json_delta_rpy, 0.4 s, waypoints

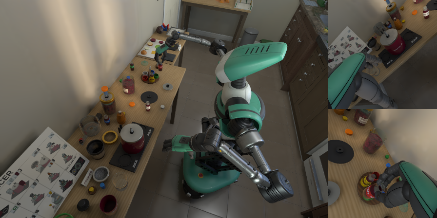R 538 -413 184, 0 0 -100, 91 41 0, 14, tips 15 33 124, 24 62 125, 6 61 125, -10 42 56, -22 42 51. L 345 392 280, 0 0 -100, -94 34 0, 96, tips 15 12 123, 21 -106 124, 4 -106 125, -13 -107 122, -28 -104 102. Base. Camera 401 794 996, 4 -66 -75, -99 -13 6

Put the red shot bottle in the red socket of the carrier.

{"right": {"position": {"x": 88.0, "y": 21.5, "z": 10.0}, "rotation": {"roll": -0.1, "pitch": -0.1, "yaw": -0.3}, "grip": 0.01, "thumb": {"thumb_x": 0.8, "thumb_y": 14.3, "thumb_z": -4.8}, "index": {"index_x": -1.1, "index_y": -8.0, "index_z": -2.3}, "middle": {"middle_x": -0.2, "middle_y": -8.2, "middle_z": -3.3}, "ring": {"ring_x": -0.1, "ring_y": 0.1, "ring_z": -0.1}, "little": {"little_x": 0.2, "little_y": -0.1, "little_z": -0.5}}, "left": {"position": {"x": -0.5, "y": 0.1, "z": 0.4}, "rotation": {"roll": -0.3, "pitch": -0.1, "yaw": 0.1}}}
